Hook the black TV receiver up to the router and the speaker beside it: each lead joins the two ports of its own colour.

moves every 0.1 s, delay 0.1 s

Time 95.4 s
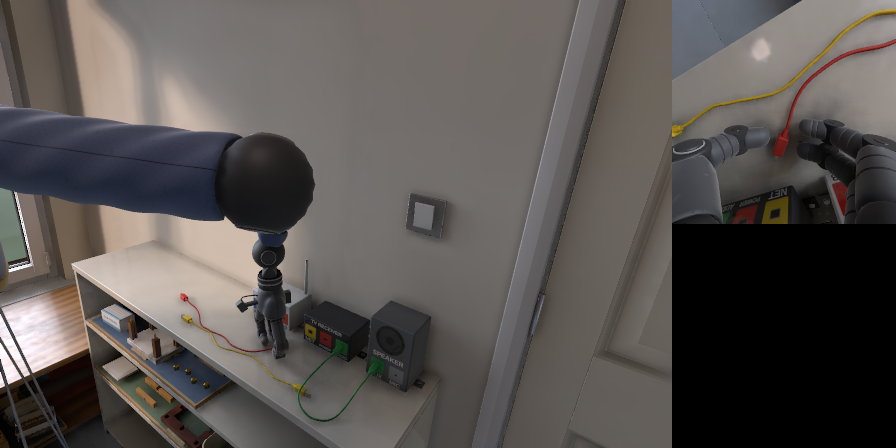C520 R471662455506600495458507590032t500472659i515527660m485526660e480528364

hold
hold
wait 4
R499496500
R499493500
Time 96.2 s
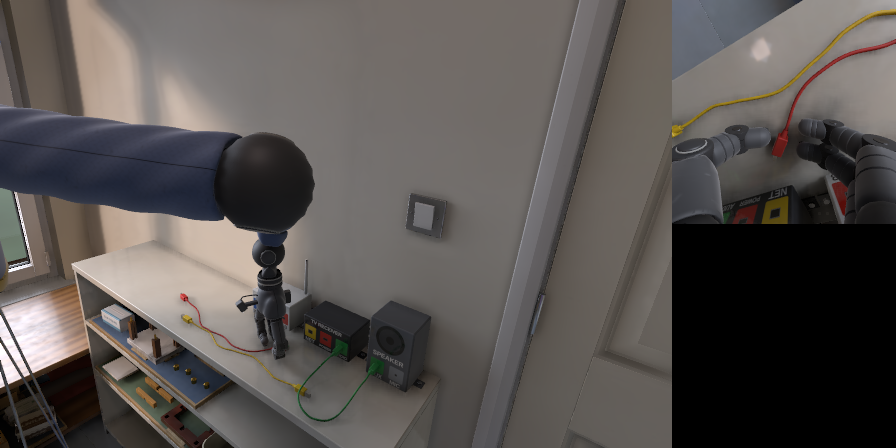C520 R471662455506600495458507590031t500473659i515526660m485526660e480528364

R498491500
R498489500
R499490500
R499494500
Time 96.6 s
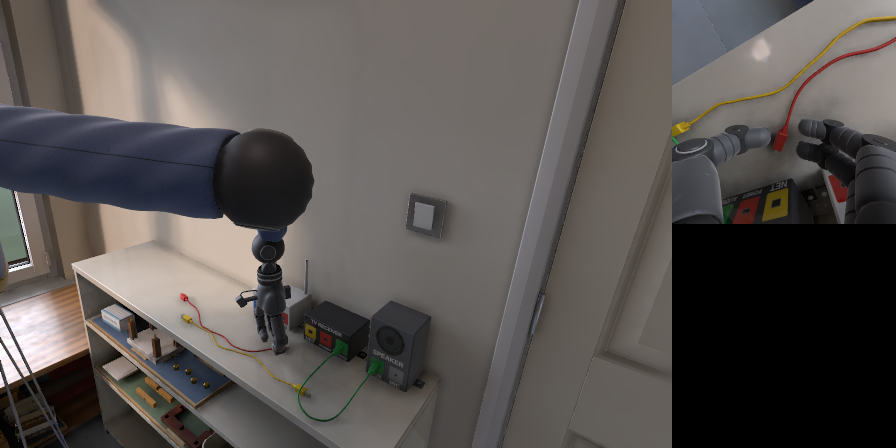C520 R471658456506600495458507590031t500473659i515526660m485526660e480527363

R499497500
hold
hold
R498498500
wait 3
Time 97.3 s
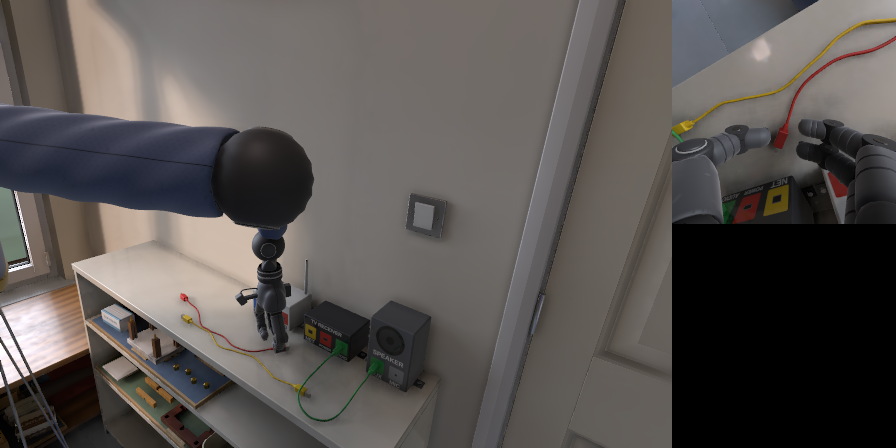C520 R471657455506600495458507590031t500473659i515526660m485526660e480527363

R498498501
hold
hold
R499499500500501500500t500501500i500499500
R500499500499504499500t500505500i500495500m500495500
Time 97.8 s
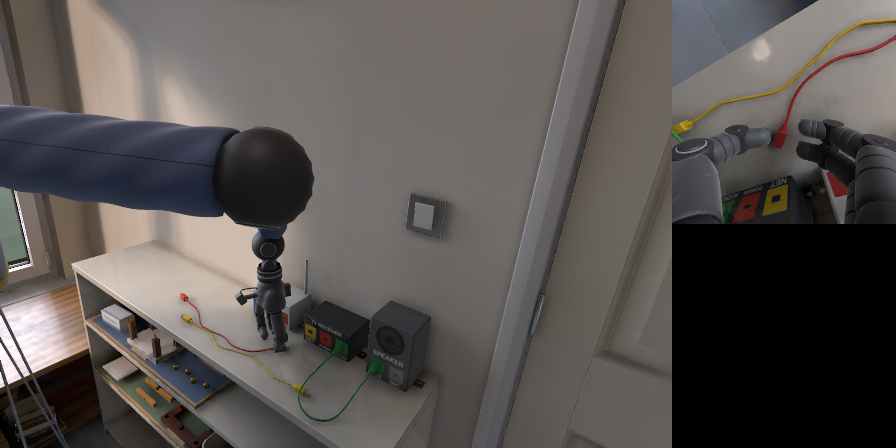C520 R471657456506600495458507590030t500473659i515526660m485526660e480527363

R501499501497506499500
R501500503496509499500t500504500i500495500m500495500
R502501503496511498500t500503500i500495500m500495500
R501501503496511498500t500503500i500495500m500495500e503498519
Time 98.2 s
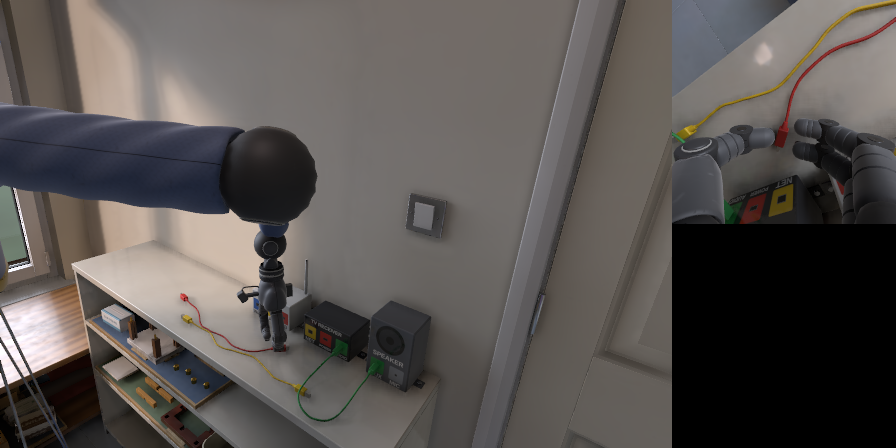C520 R472658456506599490468511594020t500478659i515520660m485521660e481527367

R502500502496511498500t500503500i500495500m500495500e503493520
R502499502496510499500t500504500i500495500m500495500e502491519
R501499502497508499500t500504500i500496500m500496500
R500503501t500504500m500497500
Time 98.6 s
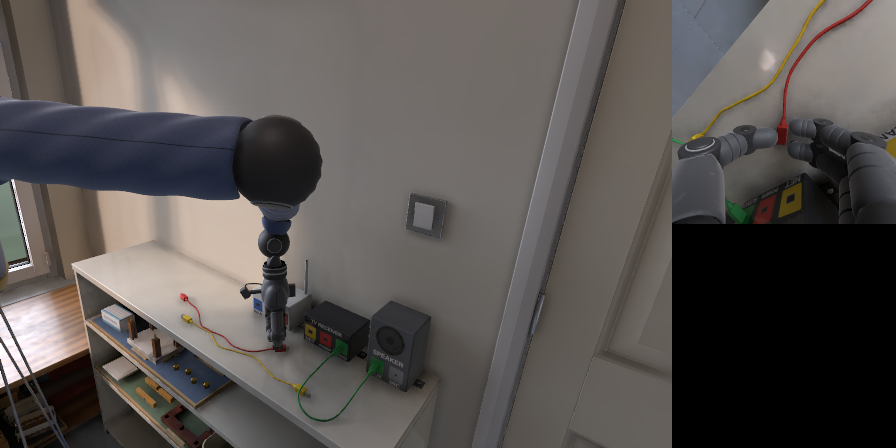C520 R473658457506599484483517597010t500482659i515514660m485515660e482524375

R499504500t500501499e500500504
R499503499t500505496i500495497m500495497
R499502500t500501499i500498500m500499500
Rt500505498i500496498m500497498
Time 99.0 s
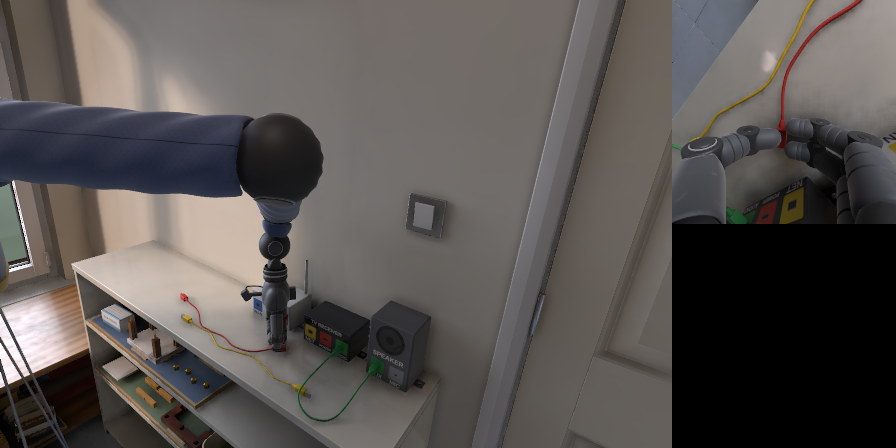C520 R474661457506598483485518597002t500486657i515510659m485511659e482524378

Rt500500502i500502502m500502502
Ri500503501m500502501
Rt500498502
R498499499500501500500
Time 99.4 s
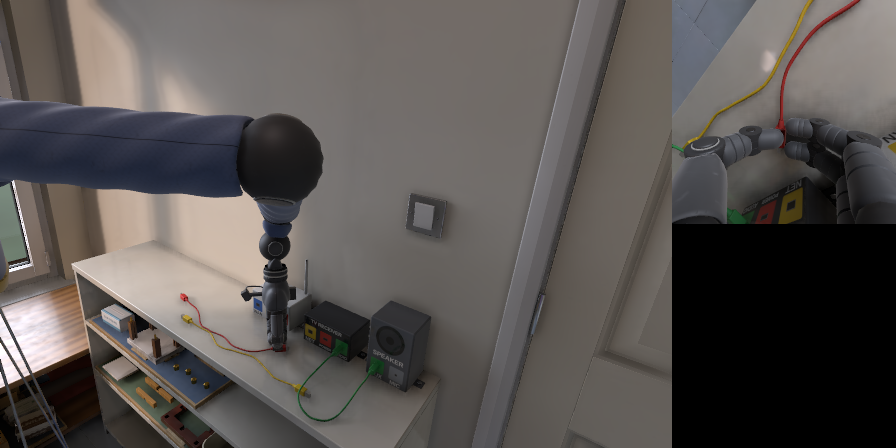C520 R474661457506598483485518597002t500487658i515512660m485512660e482524379

R499499497
R500499496t500498502
R500499495
R499499495501500500500
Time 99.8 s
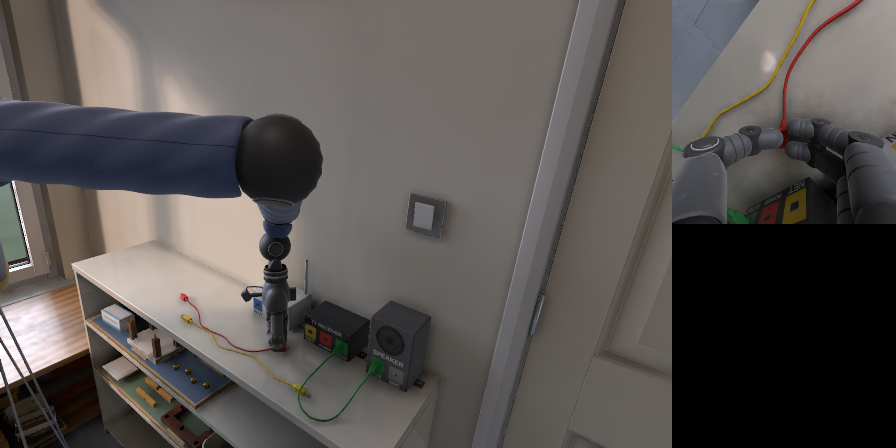C520 R474661456506598483486517597003t500487658i515513660m485513660e482524378

R499500495508500501500t500498502
R500501494515500502500
R500501493518500503500t500497502
R499501494519500503500m500499500
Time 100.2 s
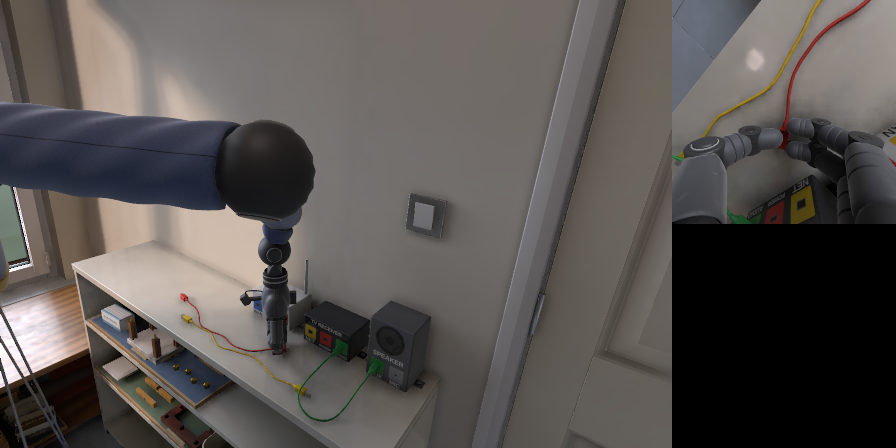C520 R474660455504600497485504599004t500487658i515513660m485513660e481525365

R499501495519500503500
R500501496518500503500
R500501496513500502500t500499501
R500500496t500503499i500498499m500498499
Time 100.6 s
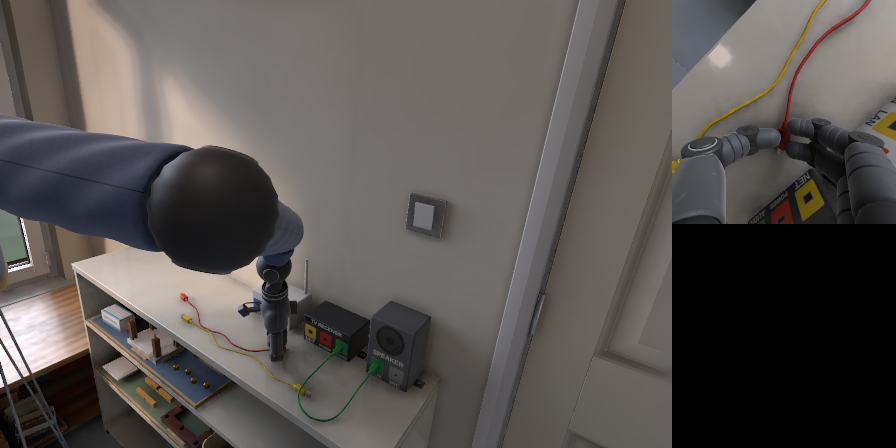C520 R474661453501598521486479597006t500484659i515513660m485513660e473529339

R499500497t500504498
R499500497i500497499
R499500496m500498500
R499499496
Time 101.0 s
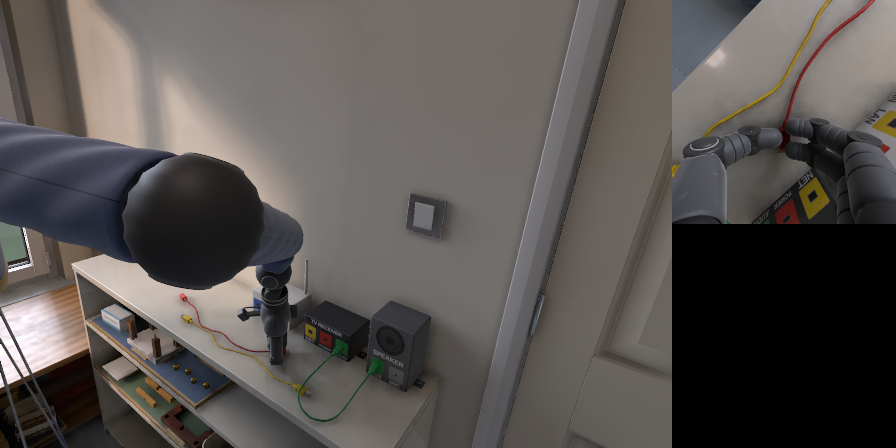C520 R474661452500597524486476596002t500487658i515510659m485512659e471530333

R499499497t500502499m500498500
R499499498t500499501i500503501m500502502
R499498499t500498501
Rt500494501i500506501m500506502
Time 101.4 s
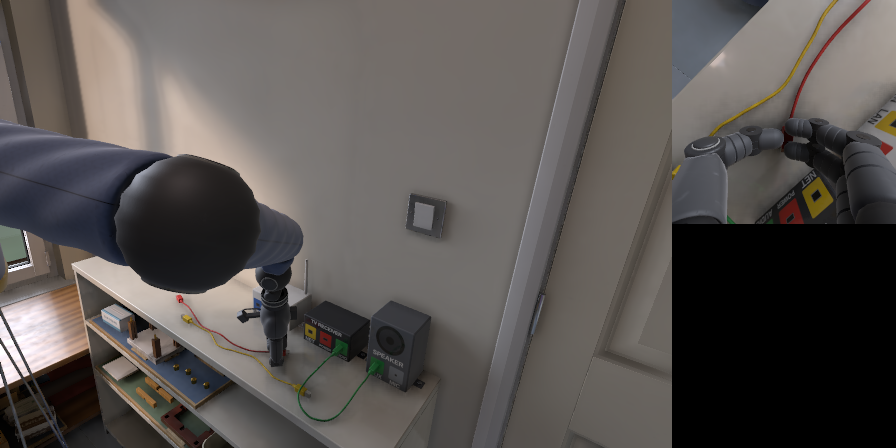C520 R475661450500597524486476596001t500488658i515511659m485511659e470530332

R499496500t500487501i500513500m500516501
R499495500499499500500t500487501i500513500m500519501e501497502
R498494502495498499500i500509500m500511500e507493517
R496494504490497498500m500502499e513492531
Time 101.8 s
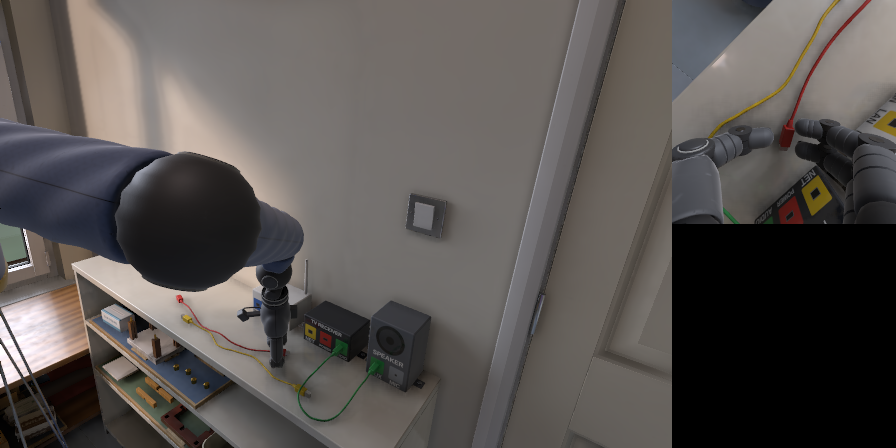C520 R475660450500597523485477596028t500475659i515523660m485527661e470529332

R495495505486496497500t500499499m500497499
R496494505485495497500
R496494504486496497500
R497495503488496498500
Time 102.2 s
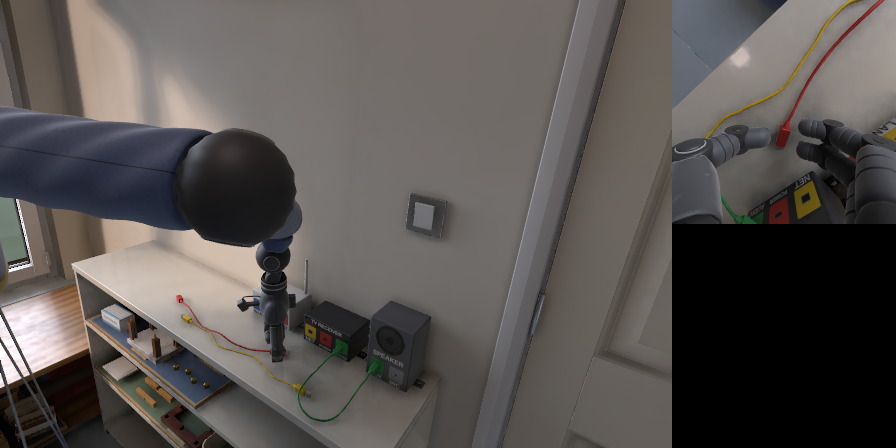C520 R473658452502600505478496598030t500473658i515525660m485526660e476526348

R497496503492497498500
R497497502494498498500
hold
hold
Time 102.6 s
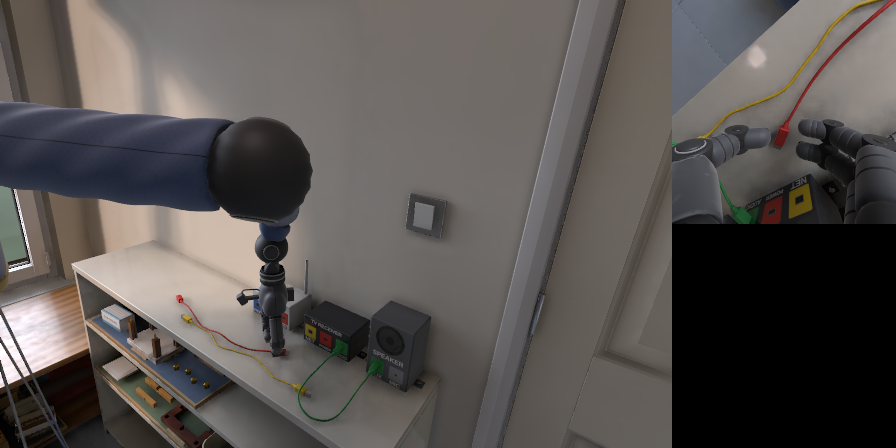C520 R473657453505600494475507596030t500473658i515525660m485526660e480524361

hold
hold
hold
R499499500
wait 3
R499501500500509500500
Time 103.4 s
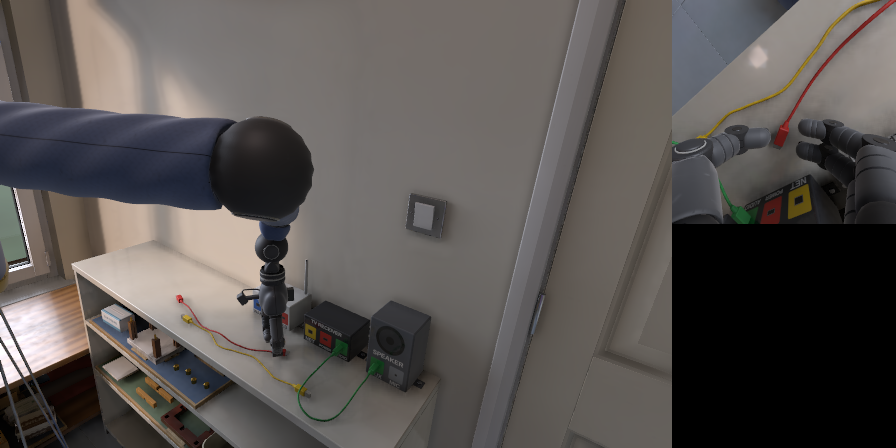C520 R473657453505600494475507596030t500473658i515525660m485526660e480524362

R499504500500516500500t500504500i500497500m500496500
R499507500500513500500t500505499i500496499m500496499
R499510500500507500500t500502500i500497500m500498500
R498511500t500504498i500496498m500496498
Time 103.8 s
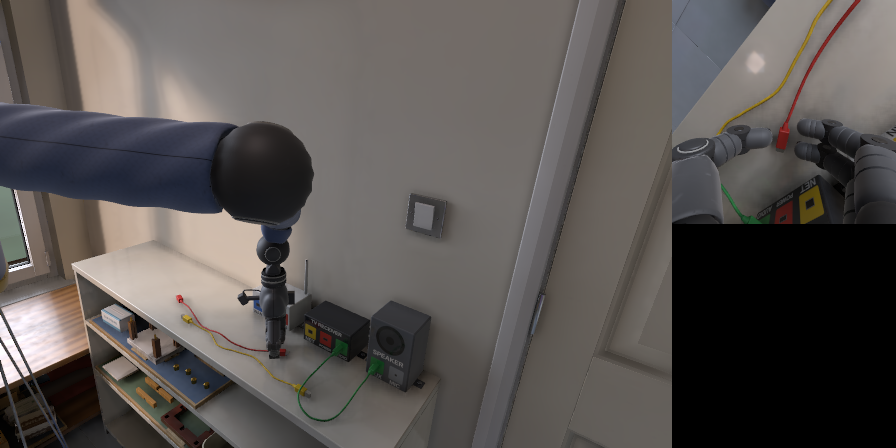C520 R473660452504600493490507599025t500476658i515523660m485523660e480526363

R499509500501501500500t500510496i500492497m500491497
R499504500t500499501i500500501m500500501
Rt500503499i500496499m500497499
Rt500497503i500503503m500503502
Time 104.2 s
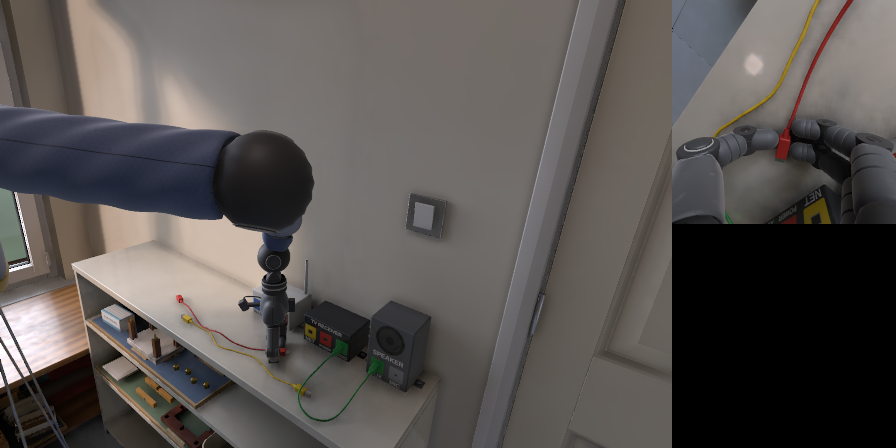C520 R473664452503600493493507600013t500482656i515518658m485517658e480528363

Rt500501502i500499502m500498502
Rt500503502i500498502m500497502
R499499500t500505501i500497502m500496501
Rt500505500i500496501m500495500
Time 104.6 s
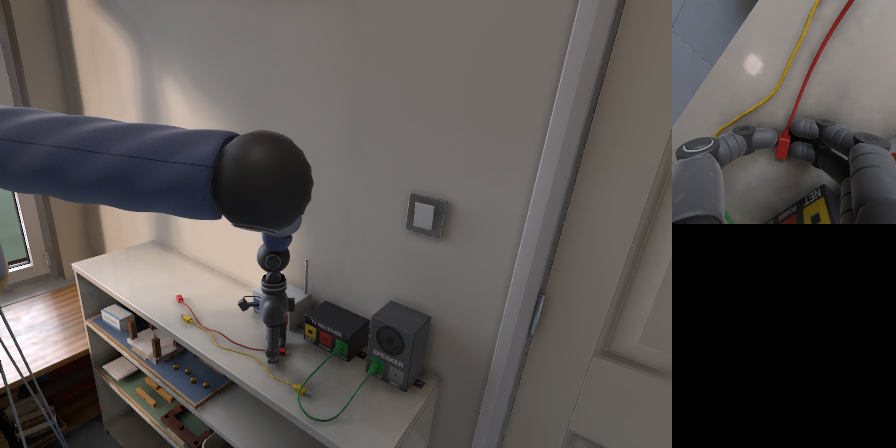C520 R473663453503600494493506600013t500481659i515517659m485517660e480528363

Rt500499500i500496501m500499500
Ri500495500
Ri500495500
Ri500495500m500501500
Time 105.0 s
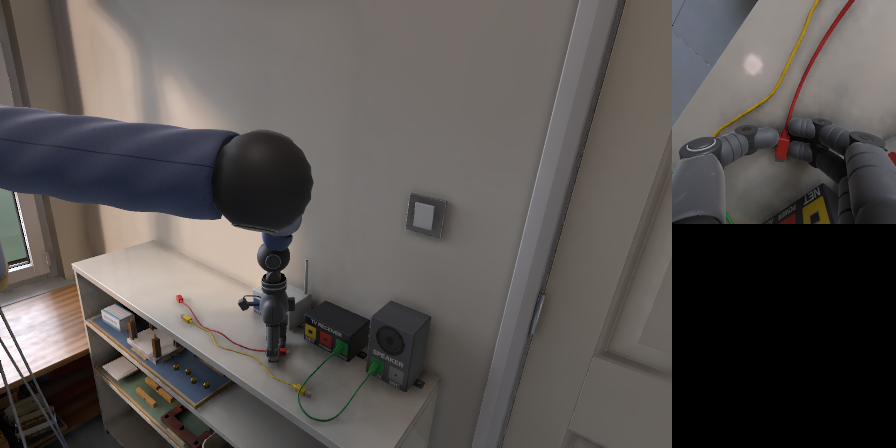C520 R473663453503600494493506600010t500482659i515513660m485515660e480528363

Ri500495500
Ri500495500
Ri500495500
Ri500495500
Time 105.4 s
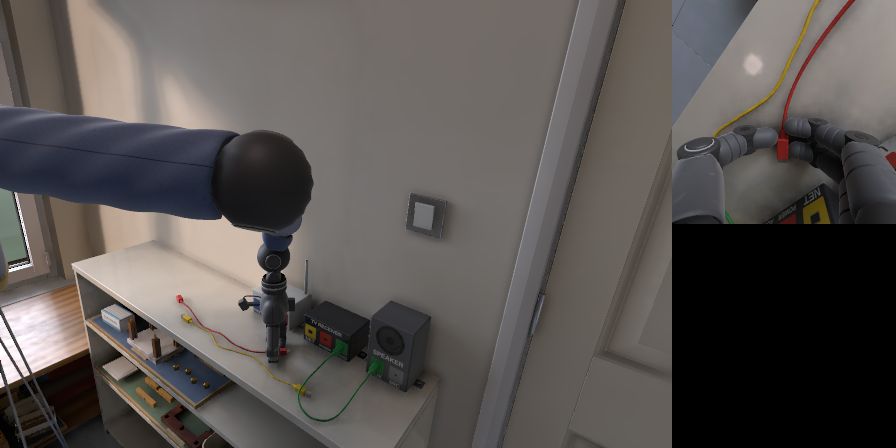C520 R473663453503600494493506600009t500481659i515509660m485516660e480528363

Ri500495500
Rt500511495i500494496m500493497
Rt500520488i500487491m500485492
Rt500525483i500482487m500479488
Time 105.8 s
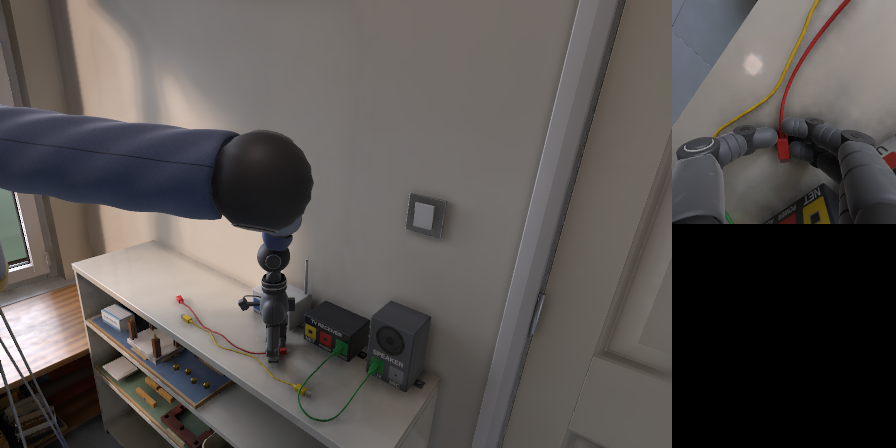C520 R473663453503600494493506600007t500482659i515506660m485516660e480528363

hold
Rt500522485
hold
Rt500522485
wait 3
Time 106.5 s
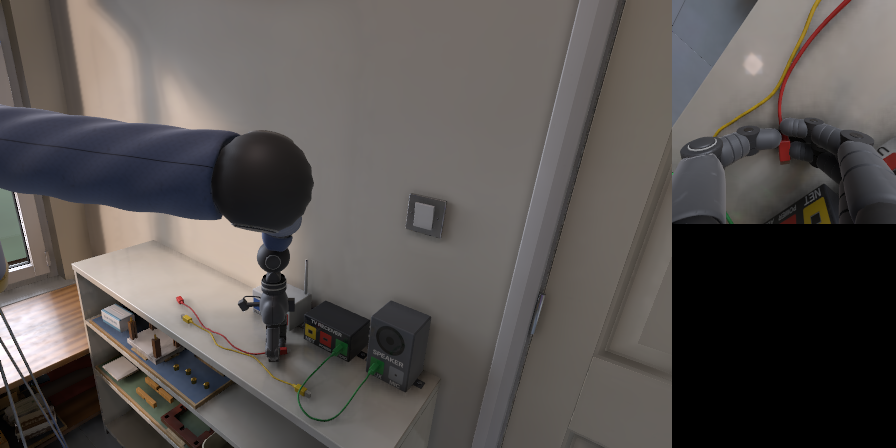C520 R473664452503600494493506600002t500485657i515505659m485516660e480528363

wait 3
R501489499e500493499
R504479499500498500500
R511472497502491501500t500520487i500484490m500481490
R517474493503483501500t500517489i500487492m500483492
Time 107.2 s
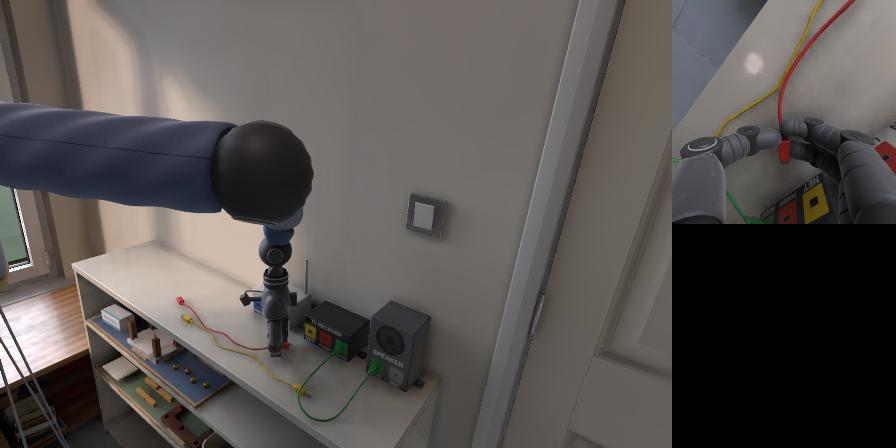C520 R475658452503600494490506599002t500485657i515505659m485516660e480525362

R523480492505477502500t500517490
R524488492506473503500t500519487i500485490m500481490
R525492491506472503500t500522486i500483489m500479489
R524494492505473503500t500523485i500482488m500478488e494499481
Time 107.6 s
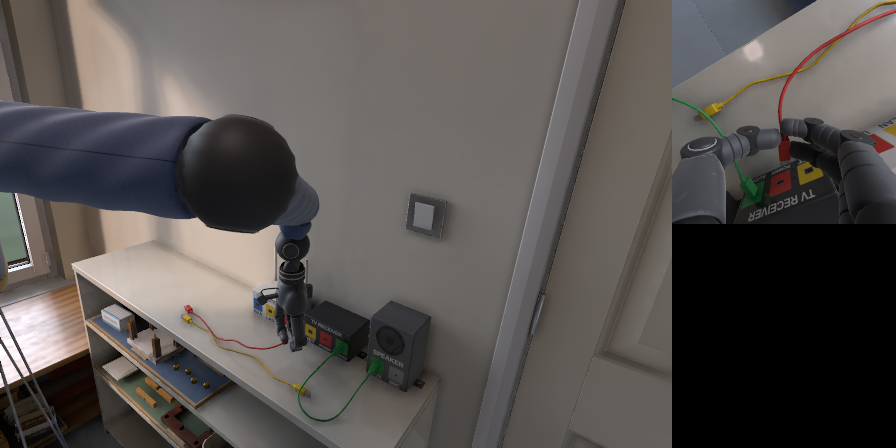C520 R485651448500600502456498590003t500485658i515505659m485516660e477523349

R524500495505475503500e497497490
R522506499504479503500e499501500
R515512502502487502500
R508515505
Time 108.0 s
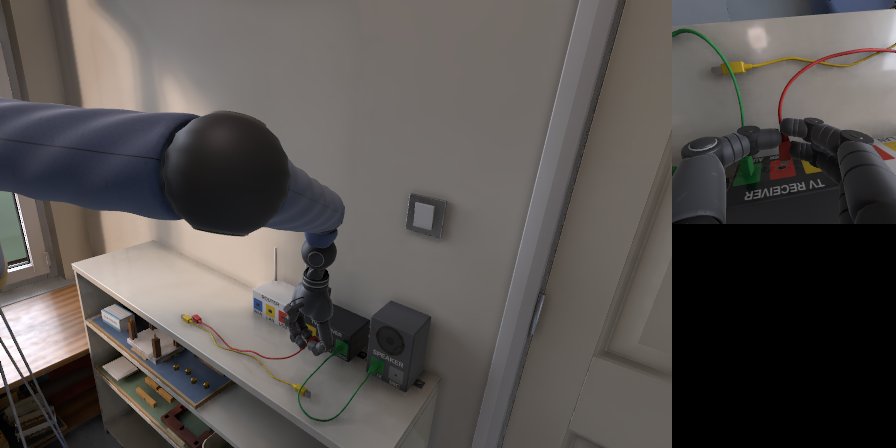C520 R495653447493599508429490570002t500485658i515505659m485516660e475521344

R503507504t500521486i500483489m500479489
R499502501500500499500t500518488i500485491m500482490
Rt500516490i500487492m500483492
hold
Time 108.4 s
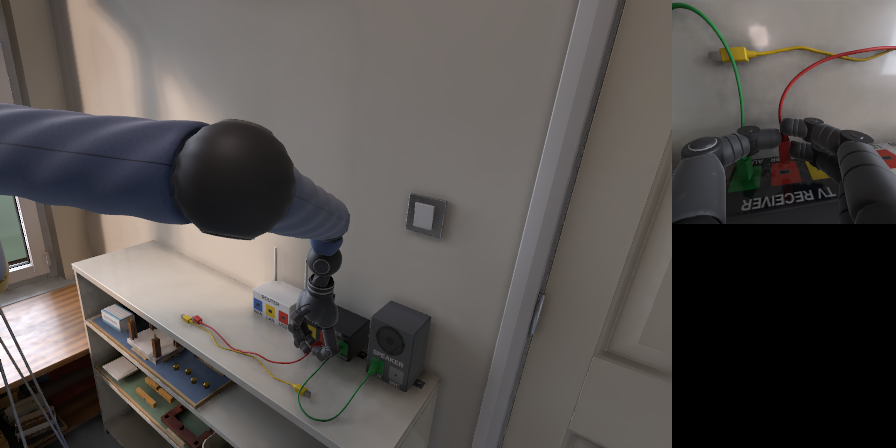C520 R496657448493599507427490568002t500485658i515505659m485516660e476523347

hold
hold
hold
R500497501501499502500
R502497502
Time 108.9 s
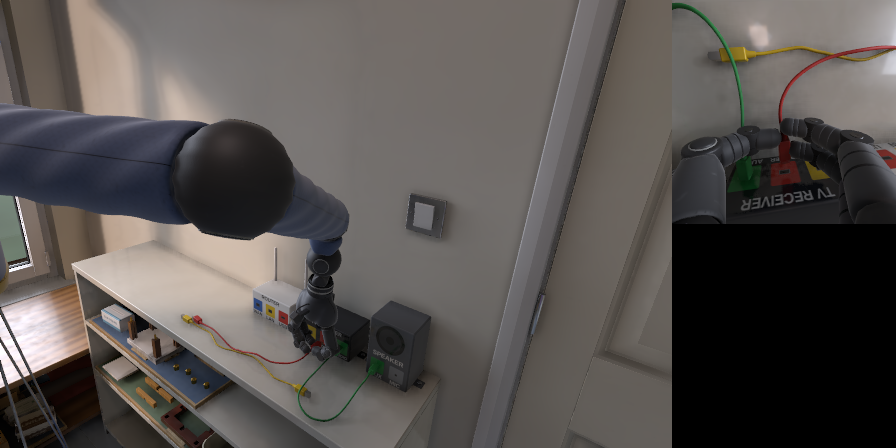C520 R496657448493599508427490568003t500485658i515505659m485516661e476523347

R503498504501499501500
R502499505
R502498505500500500500t500518489i500486491m500482491
R502498505t500520487i500484490m500480489
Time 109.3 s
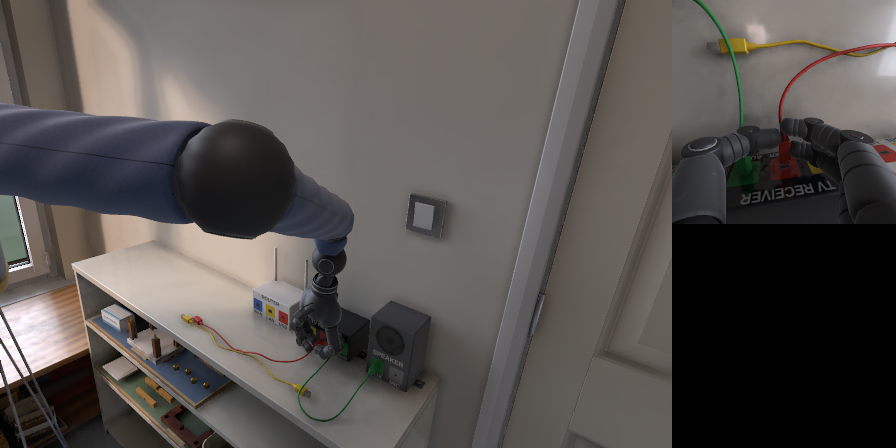C520 R498657450491599509427487567003t500485658i515505659m485516661e476524348

R502498505t500522485i500482488m500479488
R502499505t500523484m500478487
R503498505m500478487
R504498506i500482488
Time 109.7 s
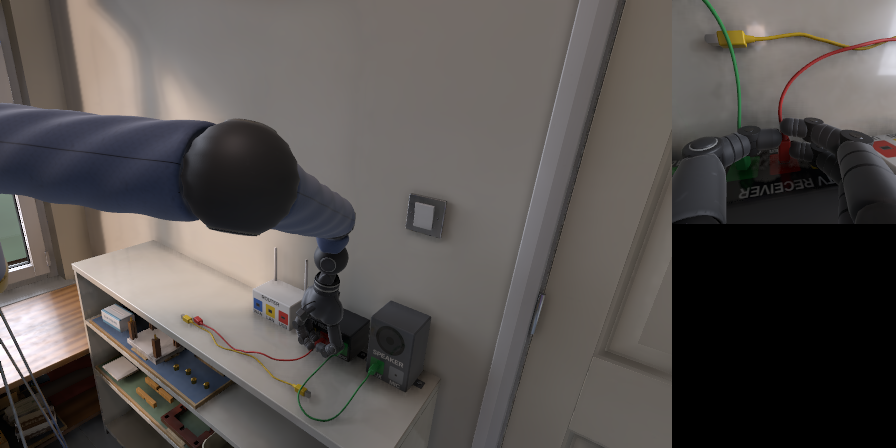C520 R499657451491599508427488567002t500486658i515505659m485516661e477524350

R504498507
R505498509
R506498510
R499499500500500500500
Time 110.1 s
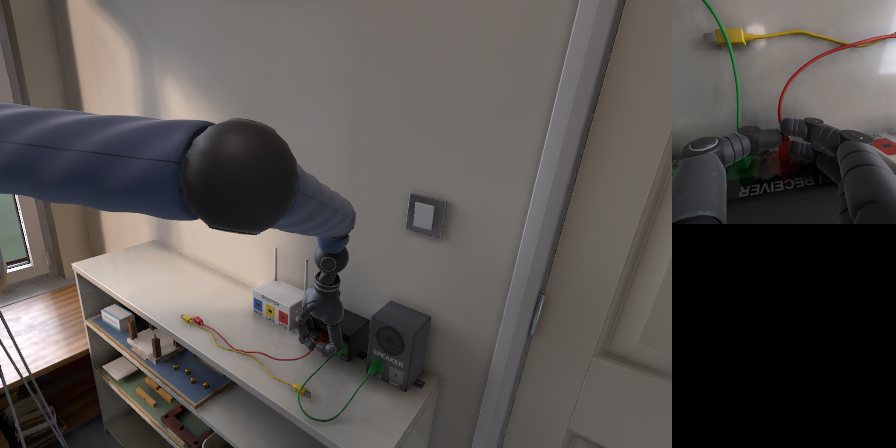C520 R499657452491599508428488569002t500486658i515505659m485516661e477524351

R499498500500499500500
R500499500500498501500
hold
hold
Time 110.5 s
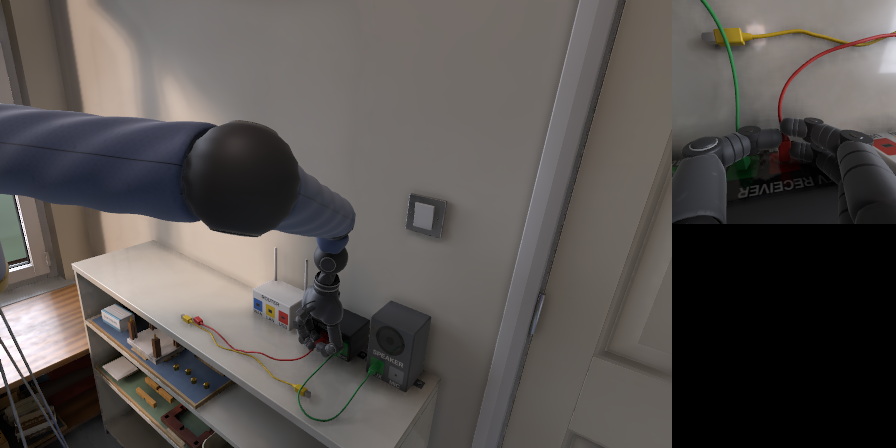C520 R499657452492599509428488568001t500486658i515505659m485516660e477524350

hold
R500498501
R499498501499498498500
R499498500497498495500
R499498500495498494500
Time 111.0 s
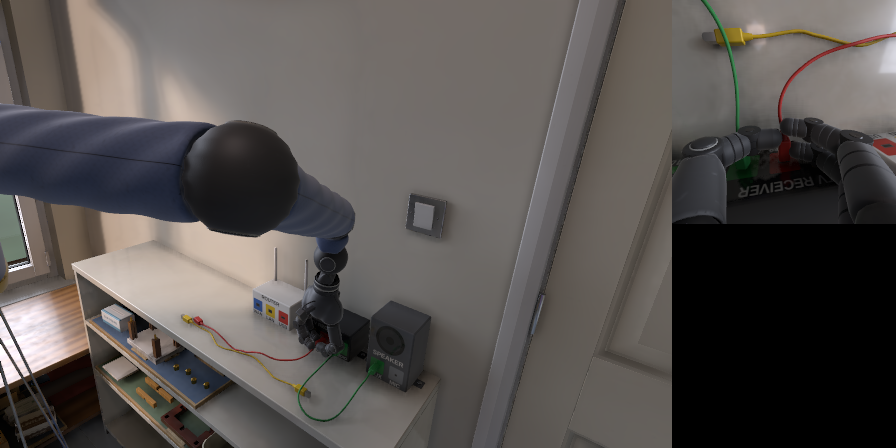C520 R499657452493599508428489568001t500486658i515505659m485516660e477524350

R498498500495498494500
R499498500497498495500
R500498500499497497500
R501497501499496499500
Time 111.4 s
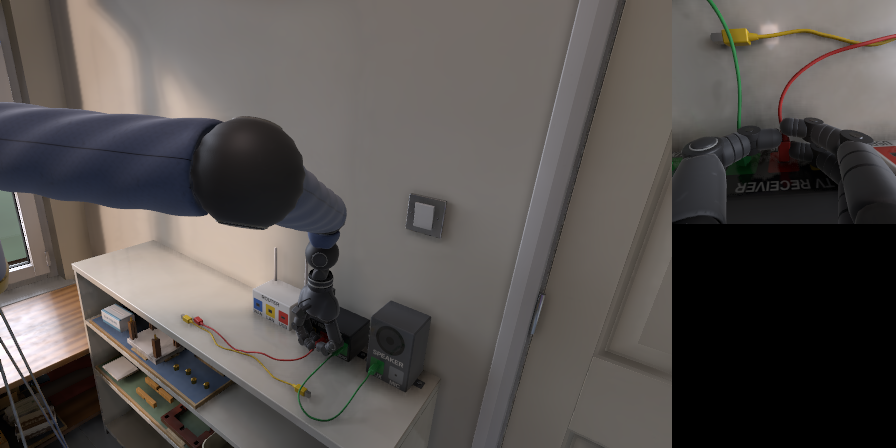C520 R499657451500600502426498567001t500486658i515505659m485515660e478523354

R502497503
R503498505500498500500
R504498506
R505498507
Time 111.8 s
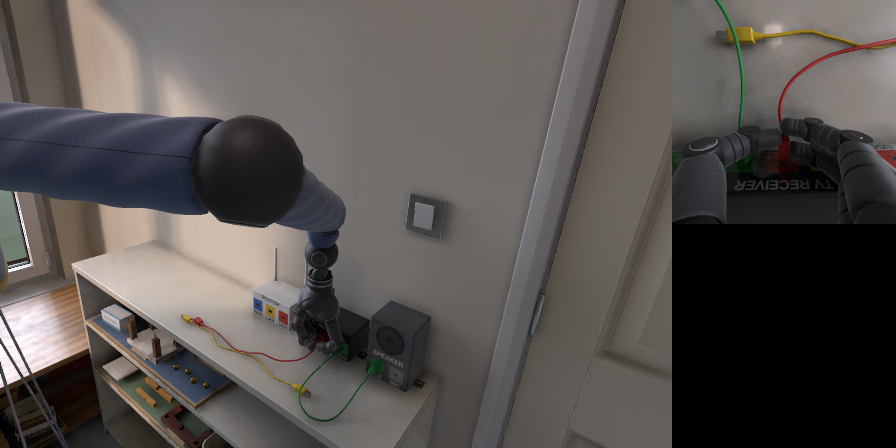C520 R499657451500600502423499564001t500486658i515505659m485515660e478523355

R506498508
R500499500500499500500
hold
hold
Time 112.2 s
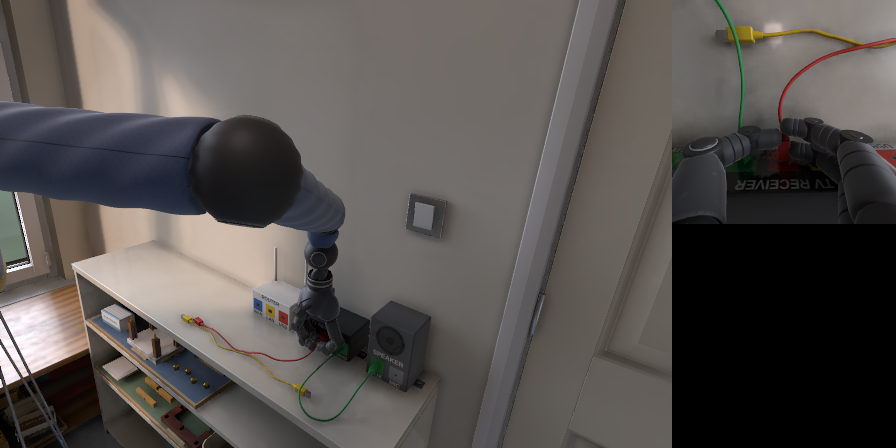C520 R499657451501600502424499565001t500486658i515505659m485515660e478523354

hold
hold
hold
R501498502
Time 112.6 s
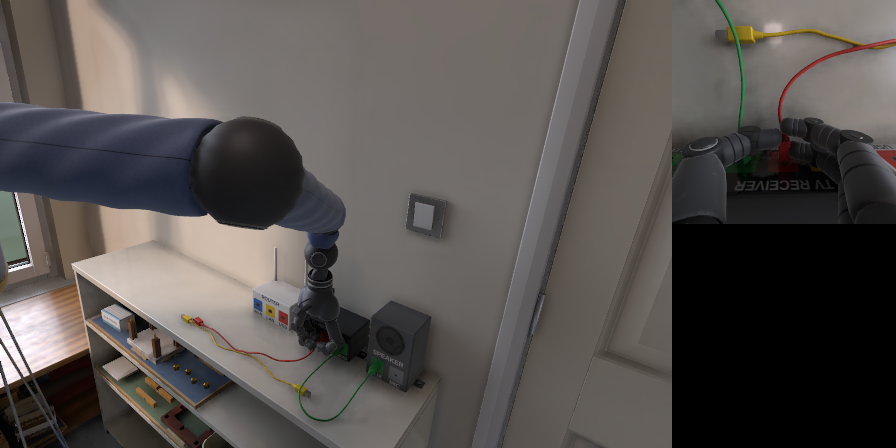C520 R499657451501600502423499564001t500486658i515505659m485515660e478523354

R502498503
R503498505
R505498507
R506498509500498500500
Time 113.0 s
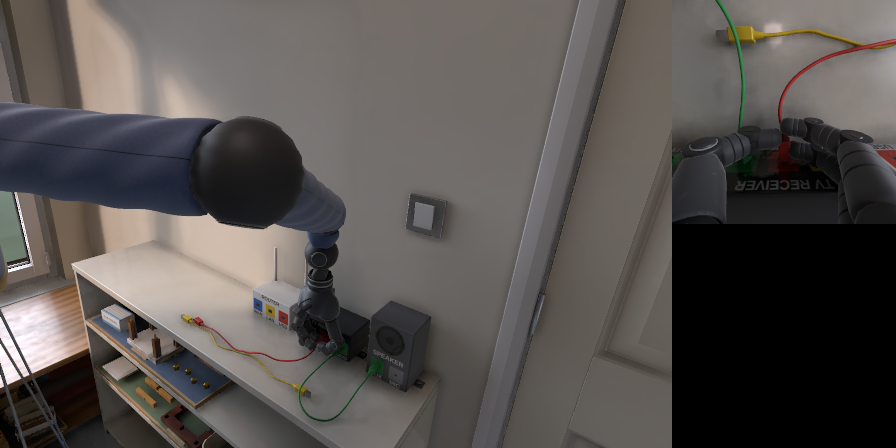C520 R499657451501600502423499564001t500486658i515505659m485515660e478523354

R507498510
R508498511
R509498513
R510498514500499500500
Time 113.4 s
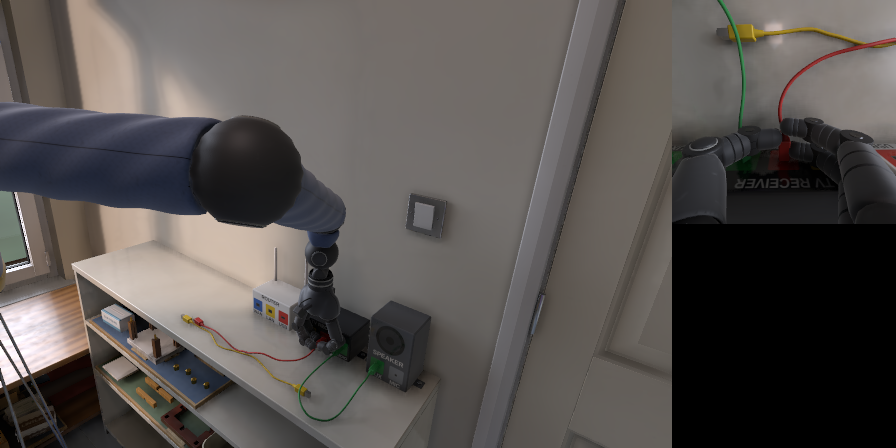C520 R500657452501600502423500564001t500486658i515505659m485515660e479524356

R500499500500499500500
hold
R500499499
hold
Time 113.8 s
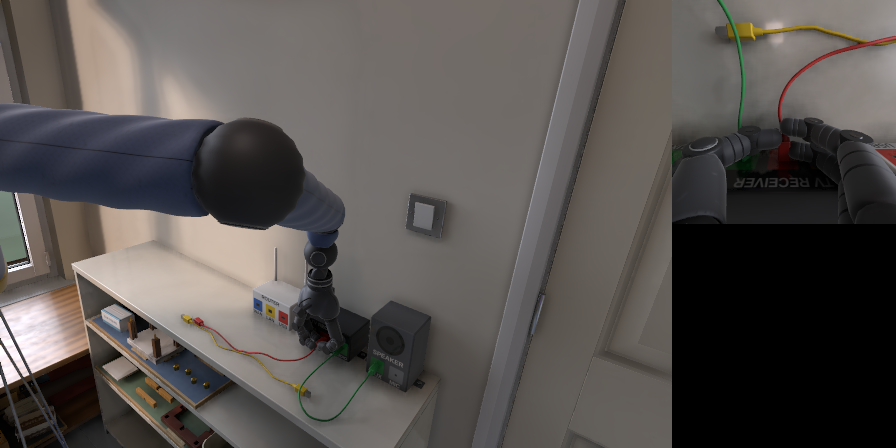C520 R500657452502600501423500564001t500486658i515505659m485515660e479524355

hold
hold
R500498500
R499498499m500479489
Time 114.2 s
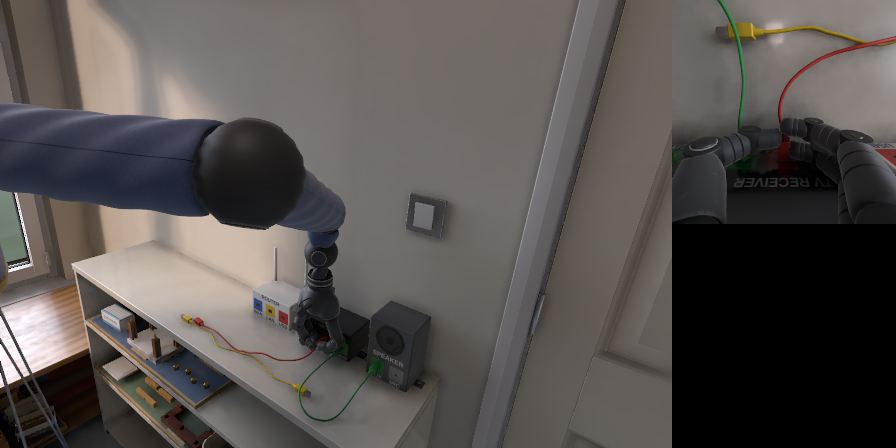C520 R500657452502600502423500564001t500486658i515505659m485515660e478524355

R499498499500499501500t500516489i500489492m500484492
Rt500504496i500503498m500495497
Rt500495500i500513500m500502500
Rt500494501i500513501m500503500
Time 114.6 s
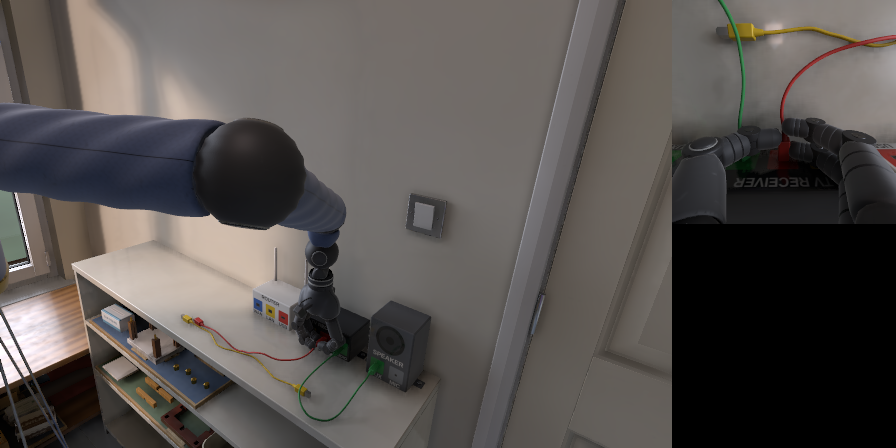C520 R500657452501600502423500564004t500485658i515509660m485516660e478524355

Rt500494501i500511501m500503500
Rt500494501i500505500
Rt500493501i500501500
Rt500493502i500498500
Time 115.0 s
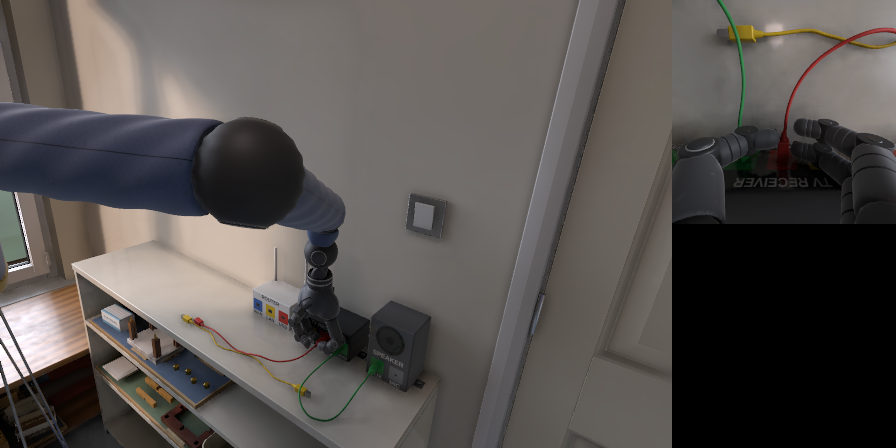C520 R499656452501600501423500564014t500483657i515520660m485519660e478524355

Rt500493503m500499500
Rt500493503
Rt500492503
Rt500492503
R501498498t500492504
